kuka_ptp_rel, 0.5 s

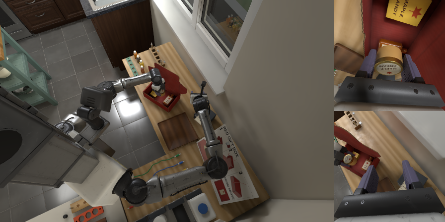R joints 80 43 -78 92 67 -48 -159, 682 -172 307, 64 42 -64, 54 -84 0, 54. L joints 68 17 -70 59 73 -84 -49, 657 103 125, 0 -18 -98, 100 5 -1, 54. Torso joints 416. Base. Camera 114 -374 1333, 33 26 -91, 57 -82 -3

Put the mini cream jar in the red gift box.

R: PTP_REL {A1 0.03, A2 -0.07, A3 0.01, A4 -0.09, A5 0.03, A6 0.00, A7 -0.04}
L: PTP_REL {A1 -0.45, A2 -0.91, A3 -0.17, A4 -3.57, A5 -0.28, A6 1.25, A7 -3.89}
L: GRIP(44.5)
